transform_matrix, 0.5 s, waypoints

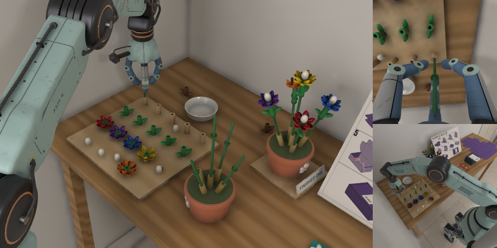R 561 328 866, 0 0 -100, 62 79 0, 28, tips 0 -22 146, 19 11 146, -19 11 146. Base. Camera -164 -547 1658, 55 54 -64, 71 -71 2
matrix: -0.788 0.615 0.002 0.561 0.615 0.788 0.004 0.328 0.001 0.005 -1.000 0.866; gripper: 0.028; thumb: 0.000 -0.022 0.146; index: 0.019 0.011 0.146; middle: -0.019 0.011 0.146
base: 0.000 0.000 0.000

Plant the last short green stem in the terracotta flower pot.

matrix: -0.788 0.615 0.003 0.560 0.615 0.788 0.005 0.328 0.001 0.005 -1.000 0.865; gripper: 0.019; thumb: 0.000 -0.018 0.146; index: 0.015 0.009 0.146; middle: -0.016 0.009 0.146
base: -0.001 0.000 0.000
